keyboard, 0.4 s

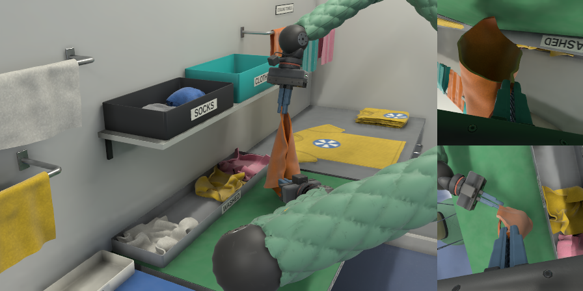R 187 365 1301, -16 95 -27, -86 0 50, 3. L 187 570 1227, -36 15 92, -93 -1 -36, 3. Base. Camera 684, 0 34 94, 100 1 0

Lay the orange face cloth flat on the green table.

R> d5 w1 q1 j1 L> a5 r6 s11 k1 e15
